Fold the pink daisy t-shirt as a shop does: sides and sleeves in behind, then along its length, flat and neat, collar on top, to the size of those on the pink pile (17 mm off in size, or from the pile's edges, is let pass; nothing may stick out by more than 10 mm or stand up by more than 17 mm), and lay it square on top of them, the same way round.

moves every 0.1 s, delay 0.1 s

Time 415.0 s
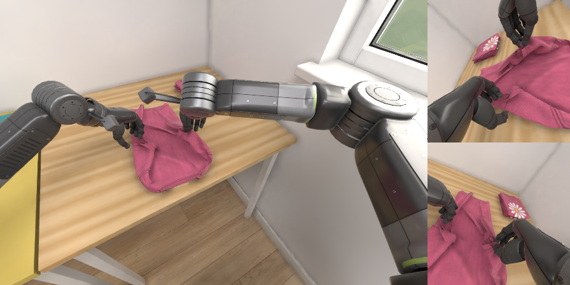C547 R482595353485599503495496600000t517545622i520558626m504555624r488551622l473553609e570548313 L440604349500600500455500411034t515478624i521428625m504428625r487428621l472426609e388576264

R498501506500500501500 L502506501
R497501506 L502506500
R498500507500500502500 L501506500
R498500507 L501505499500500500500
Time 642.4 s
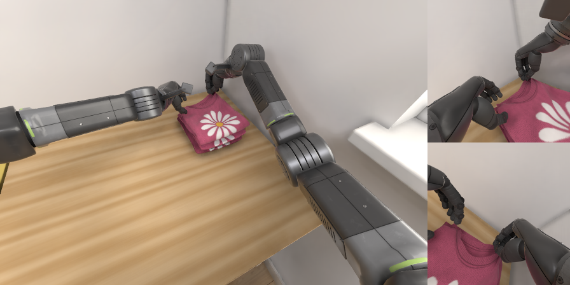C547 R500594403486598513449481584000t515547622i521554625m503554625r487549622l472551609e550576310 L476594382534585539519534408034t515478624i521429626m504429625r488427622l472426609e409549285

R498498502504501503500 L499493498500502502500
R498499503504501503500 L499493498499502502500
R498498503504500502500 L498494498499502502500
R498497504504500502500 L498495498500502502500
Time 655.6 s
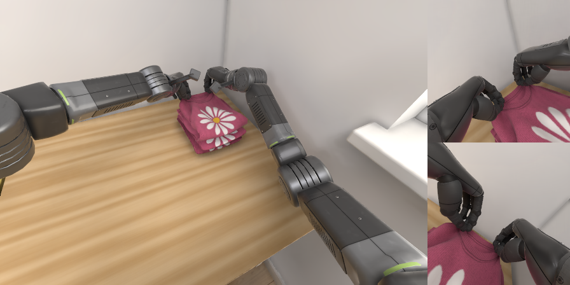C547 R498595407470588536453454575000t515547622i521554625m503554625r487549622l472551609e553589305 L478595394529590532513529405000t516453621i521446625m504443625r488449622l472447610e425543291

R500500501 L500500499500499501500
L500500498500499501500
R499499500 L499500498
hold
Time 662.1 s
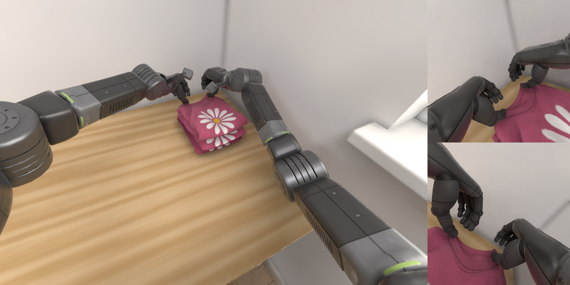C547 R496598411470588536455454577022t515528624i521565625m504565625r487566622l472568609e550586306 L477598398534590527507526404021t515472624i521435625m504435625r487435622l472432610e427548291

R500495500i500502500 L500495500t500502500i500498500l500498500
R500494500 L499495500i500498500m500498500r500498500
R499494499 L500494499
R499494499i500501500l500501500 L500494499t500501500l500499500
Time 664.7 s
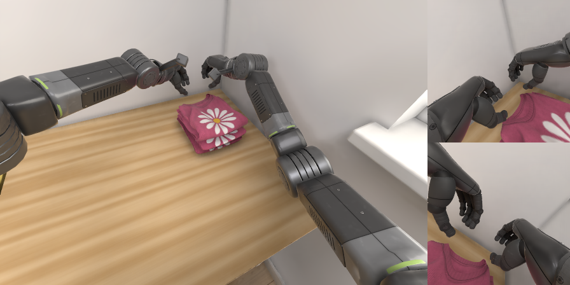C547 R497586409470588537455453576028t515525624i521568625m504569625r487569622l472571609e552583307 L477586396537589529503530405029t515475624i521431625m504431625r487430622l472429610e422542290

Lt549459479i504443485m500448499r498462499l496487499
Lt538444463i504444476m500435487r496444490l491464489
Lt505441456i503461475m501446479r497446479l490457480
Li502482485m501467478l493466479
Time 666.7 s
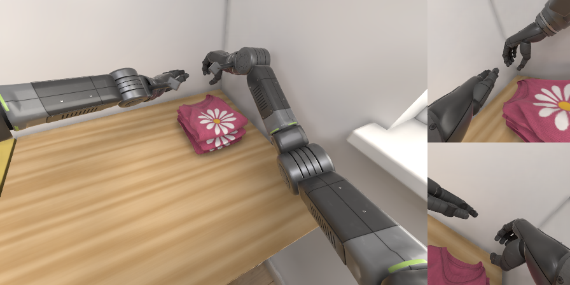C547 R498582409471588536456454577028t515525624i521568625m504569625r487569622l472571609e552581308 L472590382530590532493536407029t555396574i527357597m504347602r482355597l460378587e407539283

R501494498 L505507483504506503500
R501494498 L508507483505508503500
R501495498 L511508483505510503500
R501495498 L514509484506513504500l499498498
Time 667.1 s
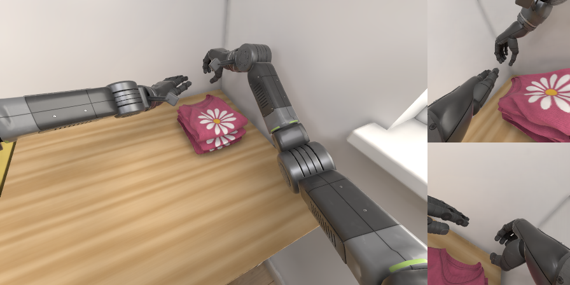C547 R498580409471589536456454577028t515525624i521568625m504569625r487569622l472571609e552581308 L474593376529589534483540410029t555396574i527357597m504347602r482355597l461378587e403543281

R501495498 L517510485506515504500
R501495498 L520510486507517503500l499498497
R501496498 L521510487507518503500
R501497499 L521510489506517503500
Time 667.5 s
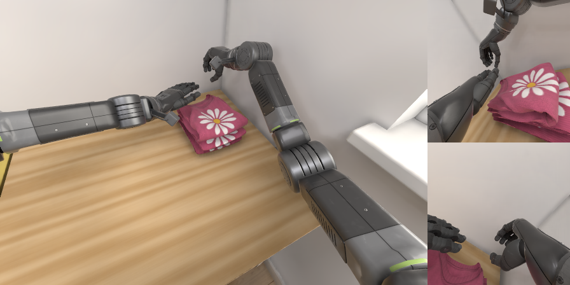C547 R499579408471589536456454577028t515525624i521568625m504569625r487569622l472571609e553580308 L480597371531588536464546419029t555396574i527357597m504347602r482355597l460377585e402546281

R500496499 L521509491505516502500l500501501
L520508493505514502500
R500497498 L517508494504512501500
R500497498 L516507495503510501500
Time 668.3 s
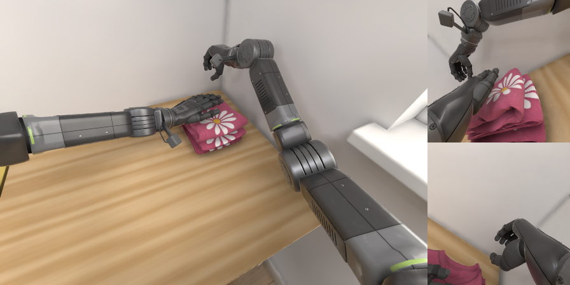C547 R499577408471589536456454577028t515525624i521568625m504569625r487569622l472571609e553580309 L494604367539585534438552441029t555396574i527357597m504347602r482355597l460377585e409548285

R500498499 L511505499502505500500
L511503500501504500500
R500498498 L510503500501503500500
L510502500501503500500
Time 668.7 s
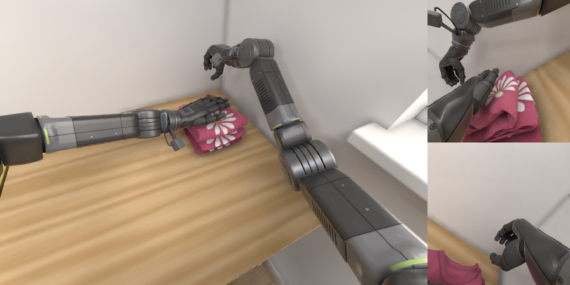C547 R499577408471589536456454577028t515525624i521568625m504569625r487569622l472571609e553579309 L499606367542585533434553447029t555396574i527357597m504347602r482355597l460377585e412549287

L508503501501502500500
L507502501501502499500
L506502501
L504500500
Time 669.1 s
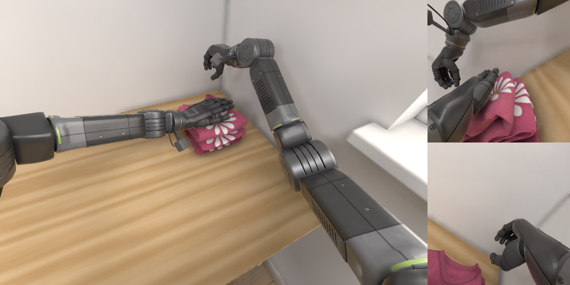C547 R499577408471589536456454577028t515525624i521568625m504569625r487569622l472571609e553579309 L502608367543584532433554449029t555396574i527357597m504347602r482355597l460377585e416550288

hold
L500499499500500500500
L500499499
hold
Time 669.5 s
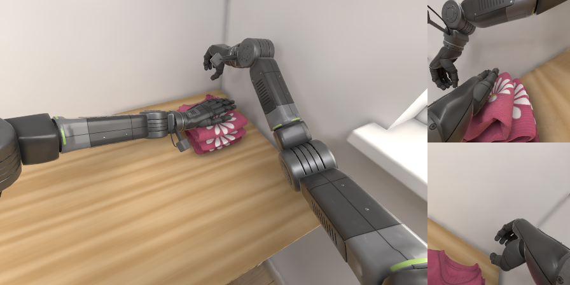C547 R499577408471589536456454577028t515525624i521568625m504569625r487569622l472571609e553580309 L504608367544584532433554450029t555396574i527357597m504347602r482355597l460377585e417551288

L500499499
L500500499500501501500
L500502499
L500503499499501501500
L500505498499501501500
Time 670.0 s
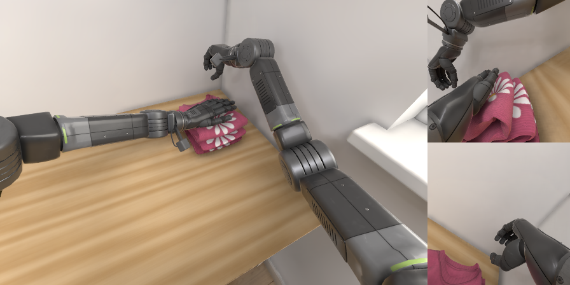C547 R499577408471589536456454577028t515525624i521568625m504569625r487569622l472571609e553579309 L504608368543584532432554450029t555396574i527357597m504347602r482355597l460377585e418550289

L500504498499501502500
L500505498499501502500
L500505498499501502500
L500505498499501501500
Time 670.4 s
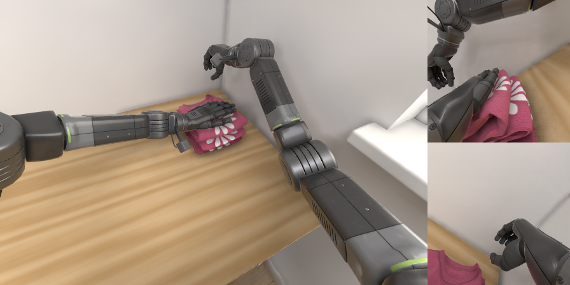C547 R499577408471589536456454577028t515525624i521568625m504569625r487569622l472571609e553579309 L504611367542586530430551450029t555396574i527357597m504347602r482355597l460377585e419549289

L500505498499501502500
L500505498499501502500
L501504499499501502500
L500504499499501501500
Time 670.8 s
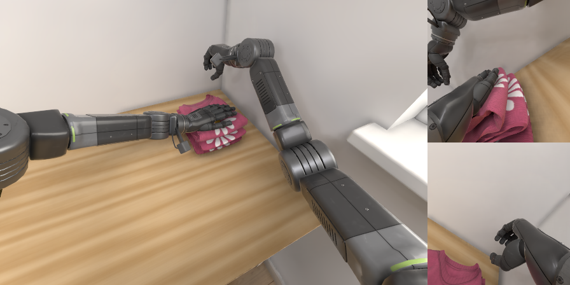C547 R499577408471589536456454577028t515525624i521568625m504569625r487569622l472571609e553579309 L504613367540587528428549451029t555396574i527357597m504347602r482355597l460377585e421548290

L500503499499501501500
L500503498499501501500
L500502498
hold
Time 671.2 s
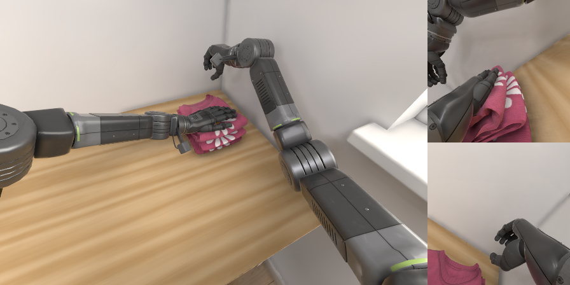C547 R499577408471589536456454577028t515525624i521568625m504569625r487569622l472571609e553579309 L504615367539588526427547451029t555396574i527357597m504347602r482355597l460377585e423548291

hold
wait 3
L500501499
L500503499
L500505499
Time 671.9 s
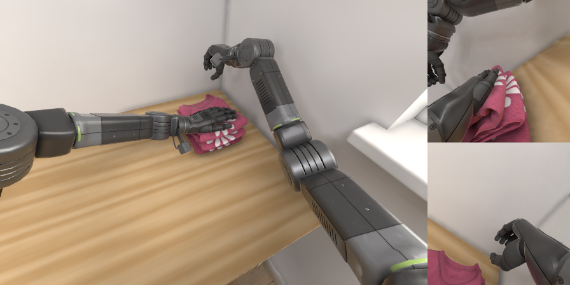C547 R499577408471589536456454577028t515525624i521568625m504569625r487569622l472571609e553579309 L504616367539588526426547451029t555396574i527357597m504347602r482355597l460377585e423548291

L499505499
L500505499
L500505499
L500505498t501500500
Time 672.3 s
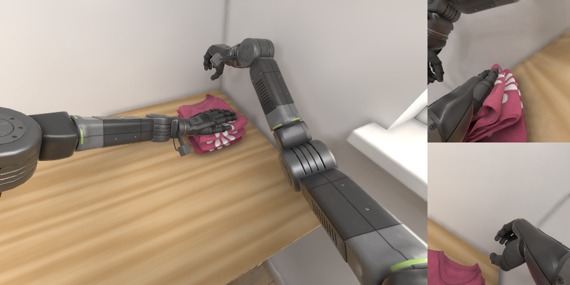C547 R499577408471589536456454577028t515525624i521568625m504569625r487569622l472571609e553579309 L504618367539588526426547451030t555396574i527356597m504347602r482355597l460377585e424550291

L499504498
L499503499
L500503499
L500504499
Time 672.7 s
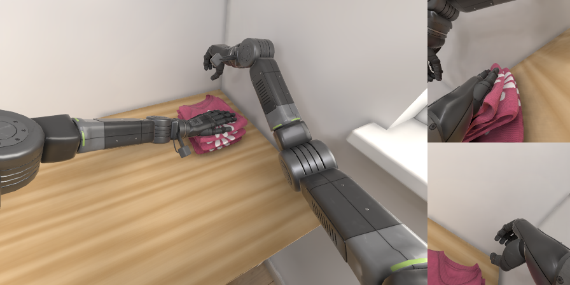C547 R499577408471589536456454577028t515525624i521568625m504569625r487569622l472571609e553579309 L504619367539588526427547451030t556396574i527356596m504346602r482355597l460377585e424551291

L499504499t499500501i500501501
L499505499m500501501
hold
Ll501500500
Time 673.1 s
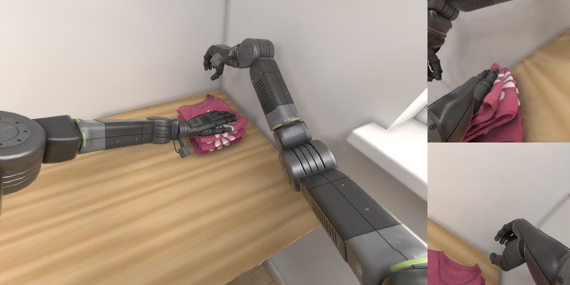C547 R499577408471589536456454577028t515525624i521568625m504569625r487569622l472571609e553580309 L504620367539588526427547451030t556396574i527356596m504346601r482355597l460377585e424552291

L499505499
Li500501502
Lr500500501
hold
Lm500501502
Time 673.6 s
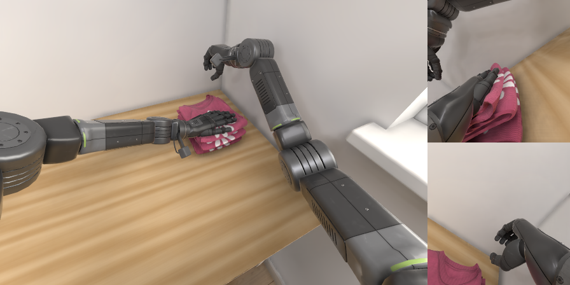C547 R499577408471589536456454577028t515525624i521568625m504569625r487569622l472571609e553579309 L504620367540588526427547451030t556396574i527356596m504346601r482354597l460377585e424552291

Lr500500499
Li500502501
hold
Lt499500500r500499498
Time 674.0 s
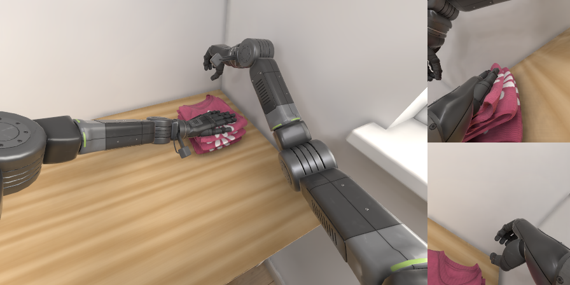C547 R499577408471589536456454577028t515525624i521568625m504569625r487569622l472571609e553579309 L504620367540588526427547451030t556396574i527357597m504346602r482356598l461377585e424552291

Lm500501500r500499498l499500500
hold
Lm500501499r500499497
Lr500499497
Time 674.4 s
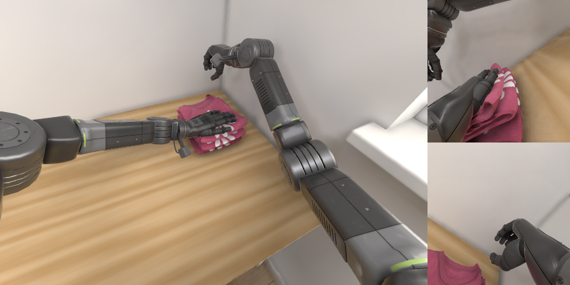C547 R499577408471589536456454577028t515525624i521568625m504569625r487569622l472571609e553579309 L504620367540588526427547451029t555396574i527357596m504347602r483356599l460377585e424552291

Lr500499496
Lr499498495
Lt501500500r499497493
Li500501502m500500501r499499497
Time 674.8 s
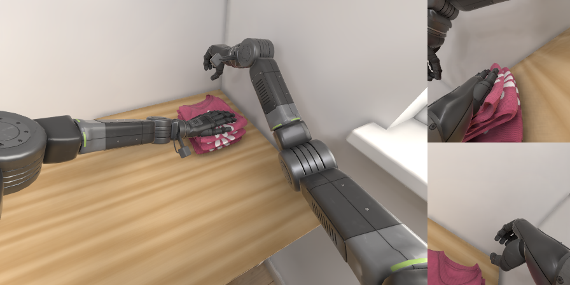C547 R499577408471589536456454577028t515525624i521568625m504569625r487569622l472571609e553579309 L504620367539588526427547451029t555396574i527357596m504347601r482354595l460377585e424552291

Lt500501500r500499500l500500501
Lt499500500i500501502m501501502r501502505
Ll501501501
Lt500500501
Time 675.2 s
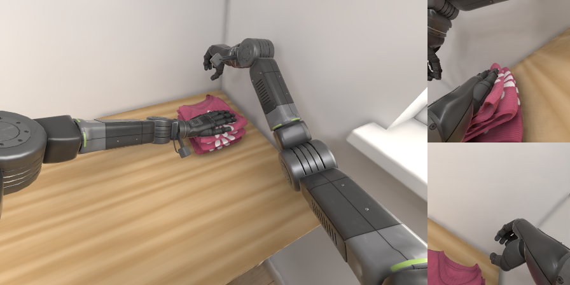C547 R499577408471589536456454577028t515525624i521568625m504569625r487569622l472571609e553579309 L504620367539588526427547451029t554396574i527356597m505347602r482353595l460377585e424552291

Lt499500501m500501502
Lt498500501r500501501
L500505498t497500500
L500505497m500501501r500501501
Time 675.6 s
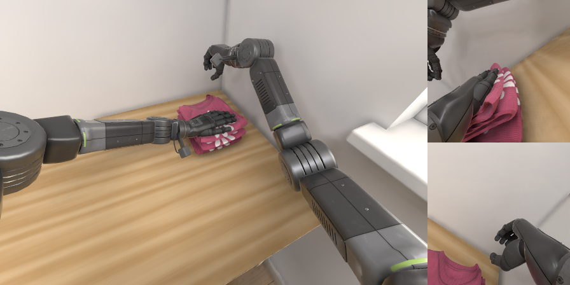C547 R499577408471589536456454577028t515525624i521568625m504569625r487569622l472571609e553579309 L504620367539588526427547451029t553396575i527356597m505347602r482355597l460377585e424552291

L501504496t498500500r500501501
L501504496
R500498499 L502505495t501500500r500501501
L502505494t501500500
L503504493
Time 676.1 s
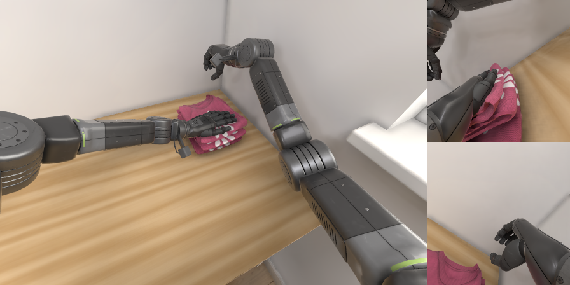C547 R499577408471589536456454577028t515525624i521568625m504569625r487569622l472571609e553579309 L504620367539588526427547451028t550395574i526356597m504347602r482355597l460377585e424552291

Lm500501500r501501502
L503505494m500501500
Li501502501m501500500
Lm500500501
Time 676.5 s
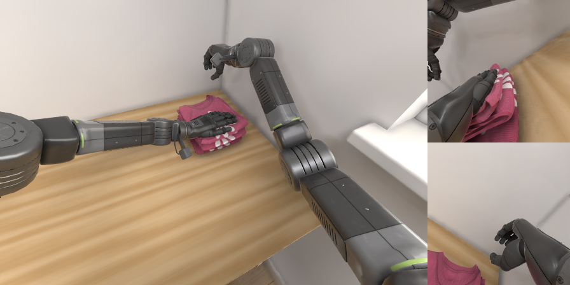C547 R499577408471589536456454577028t515525624i521568625m504569625r487569622l472571609e553579309 L505620366540588525427547450028t550395574i526356597m504347602r482355597l460377585e423552291

Li502501501l499500500
Lm500501501
L502504496
hold
Lm501500501
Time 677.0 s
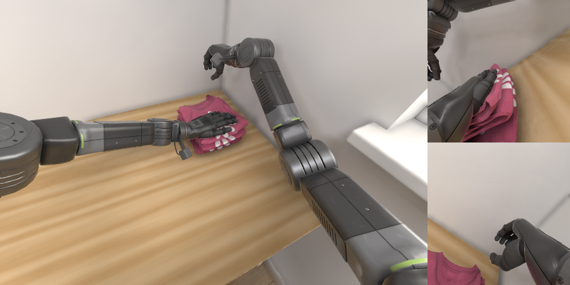C547 R499577408471589536456454577028t515525624i521568625m504569625r487569622l472571609e553579309 L505620365540588525427547450028t550395574i527356597m504347602r482355598l459377585e423552291

Lr501502501l501500501
hold
Lm500500499l501501501
hold
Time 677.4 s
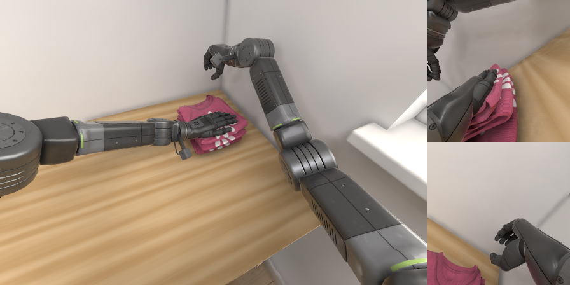C547 R499577408471589536456454577028t515525624i521568625m504569625r487569622l472571609e553579309 L505620365540588525427547450028t550395574i527356597m505346602r483356597l460377585e423552291

Lm500499498r500501501
Lm501499498
Lr500500501
Li502502502m501499497
L501504497
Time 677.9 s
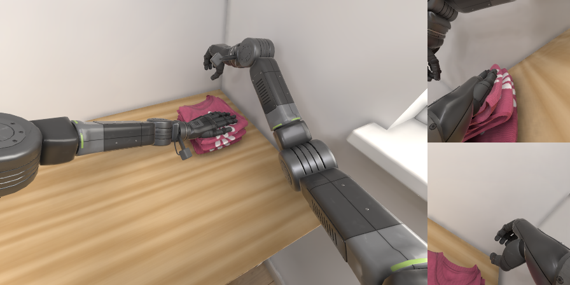C547 R499577408471589536456454577028t515525624i521568625m504569625r487569622l472571609e553579309 L505620365540588526427547451028t550395574i527357597m504347603r483355597l460377585e423552291

L501503498m500499496
L500502499i501501501m500498496
L500501499m500498494
L500499499m500499499
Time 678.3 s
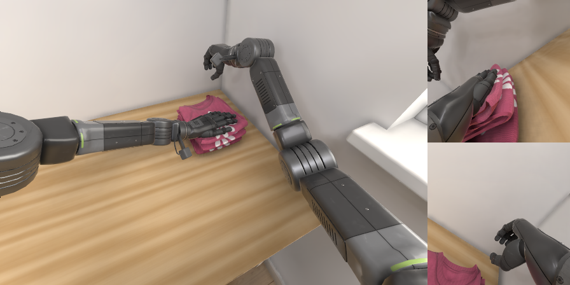C547 R499577408471589536456454577028t515525624i521568625m504569625r487569622l472571609e553579309 L504620365540588525427547451028t550395574i527357597m505346600r483355598l460377585e423552291

L500497499m500502503
L500494499
L500491499i500500501m500501503r500500499
L500488499
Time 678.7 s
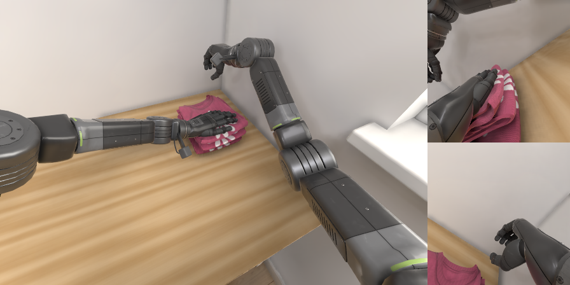C547 R499577408471589536456454577028t515525624i521568625m504569625r487569622l472571609e553579309 L504618365539588526427547451028t551395574i528358598m505347601r483356598l460377585e423551290

L500485498t502500500i499500499
L500484498t504501500m500500499
L500485499m500499498
L500486499i500501500
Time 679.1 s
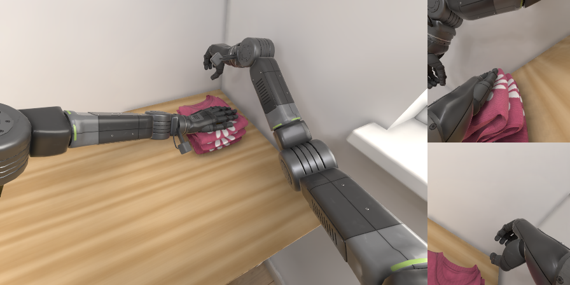C547 R499577408471589536456454577028t515525624i521568625m504569625r487569622l472571609e553579309 L505613365539588526427547451027t554396574i527359600m505347603r483355597l460377585e422547290

L500488499t501500500i500501500m500499498
L500490499i500496495m500498497
L499493499
Lm500497497
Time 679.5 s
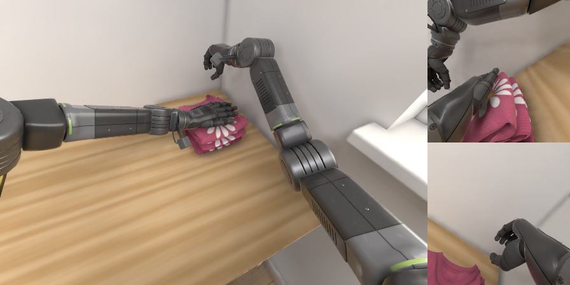C547 R499577408471589536456454577028t515525624i521568625m504569625r487569622l472571609e553579309 L504609365539588526426547451026t556396574i526362603m505349605r483355597l460377585e422543290

hold
L500499499m500497496
Li500501500m500498497
Lm500500499
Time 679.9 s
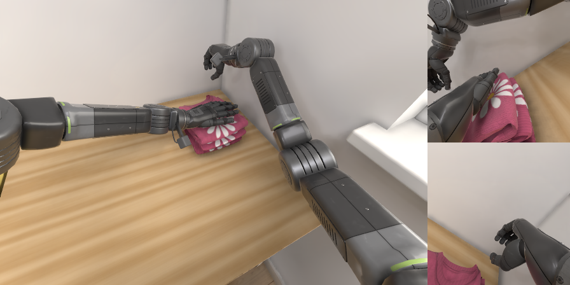C547 R499577408471589536456454577028t515525624i521568625m504569625r487569622l472571609e553579309 L504609365539588526426547451028t555396574i526359600m505346602r483355597l460377585e422542290

L500499498i501497496m500501501
L502499497i501495494
L504499496500501500500
L505499496
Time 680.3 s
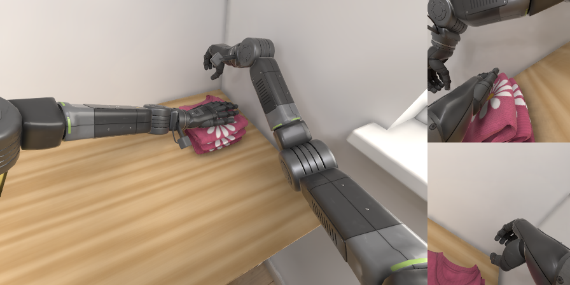C547 R499577408471589536456454577028t515525624i521568625m504569625r487569622l472571609e553579309 L505609365539588526426547451028t555396574i526360601m505347602r483355597l460377585e422542290

L506500496
L506500496501501500500i500501500
L506501495i500497496
L505502495500502500500
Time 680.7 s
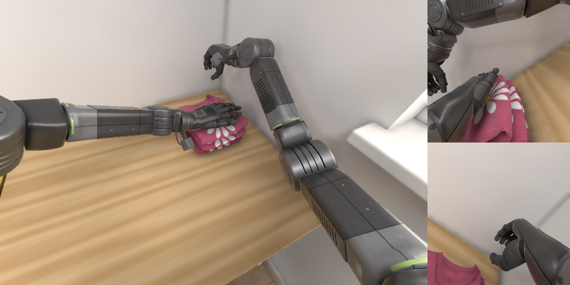C547 R499577408471589536456454577028t515525624i521568625m504569625r487569622l472571609e553579309 L507609364539588526426547452027t555396574i526361602m505347602r483355597l460377585e423543290

L505503495
L504503496500501500500
L504503496i500501500
L503504496500501500500i501497496
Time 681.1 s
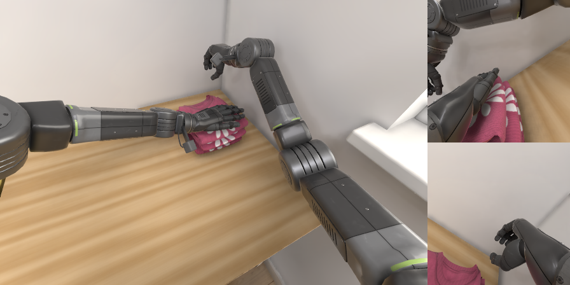C547 R499577408471589536456454577028t515525624i521568625m504569625r487569622l472571609e553579309 L509610363540588525425547454028t555396574i526359601m505347602r483355597l460377585e424544290

L503505497
L503506497500501500500
L503507497i500497496
L502508498i500501500
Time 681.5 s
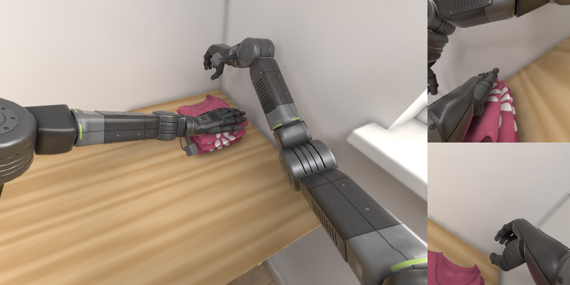C547 R499577408471589536456454577028t515525624i521568625m504569625r487569622l472571609e553579309 L511613362540588524424547454028t555396574i527359600m505347602r483355597l460377585e424546291

L501507498i500497496
L500506498501501500500
L500504499
hold
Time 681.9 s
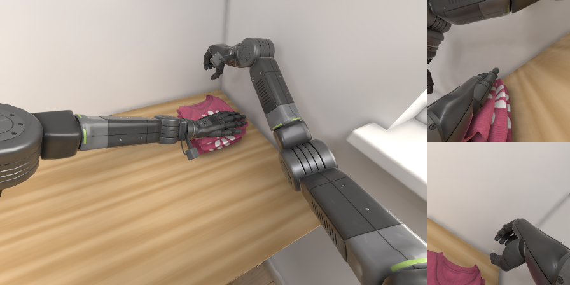C547 R499577408471589536456454577028t515525624i521568625m504569625r487569622l472571609e553579309 L511616361540588524424547455028t555396574i526359601m505347602r483355597l460377585e425549291

Li500501500
Li500497497
hold
L499499498
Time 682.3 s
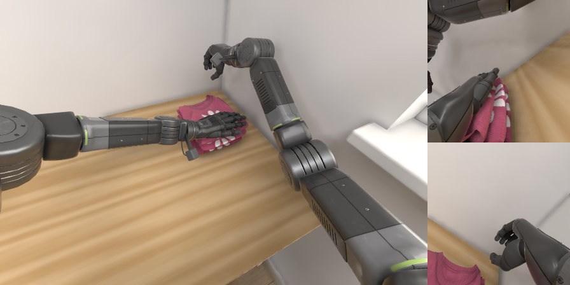C547 R499577408471589536456454577028t515525624i521568625m504569625r487569622l472571609e553579309 L511617362540588524424547455028t555396574i526359601m505347602r483355597l460377585e425549291

L499502498i500500499
L499504499i500500499
L500506499i500500499
L500505499i501497496
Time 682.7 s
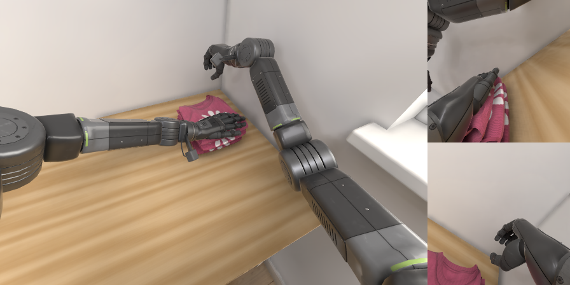C547 R499577408471589536456454577028t515525624i521568625m504569625r487569622l472571609e553579309 L511618362540588524424547455028t555396574i526360601m505347602r483355597l460377585e425550291

L500505499i501496495
L499505499i501496494
L500504499i500499498
L500504499i500499497
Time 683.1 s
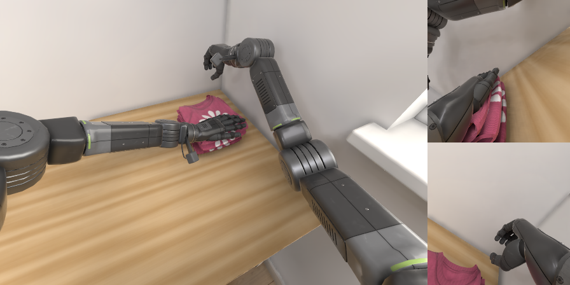C547 R499577408471589536456454577028t515525624i521568625m504569625r487569622l472571609e553579309 L511620362540588524424547456029t555396574i527358598m505346602r483355597l460377585e425552291

L500505499i500499496r500500501
L499506498
L499506498i500498494
L499506498l499500500
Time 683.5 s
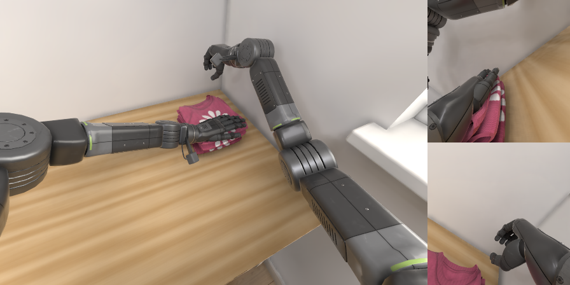C547 R499577408471589536456454577028t515525624i521568625m504569625r487569622l472571609e553579309 L511620362540588525424547456029t555396574i527357595m505346601r482354597l460377585e425553291

L500506498i500497496
L500507498i500498499
Lt501501500i500502505m500502502r500502502
L499507498
